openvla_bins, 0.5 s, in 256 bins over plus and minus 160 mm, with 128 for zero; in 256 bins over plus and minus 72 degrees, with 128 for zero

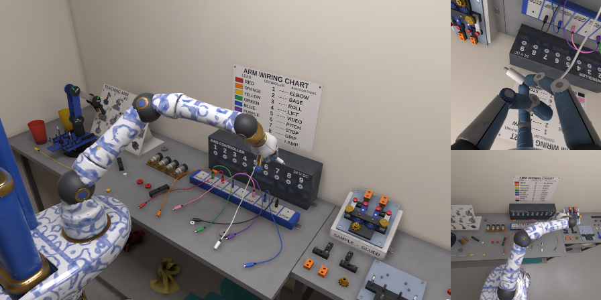R 176 24 1281, 46 39 80, -66 -46 60, 14, tips 0 28 102, 8 1 144, -8 1 144. Base. Camera 1841, 1 -85 -53

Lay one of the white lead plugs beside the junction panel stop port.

164 174 185 183 148 176 0 128 128 128 128 128 128 128 128 128 128 128 128
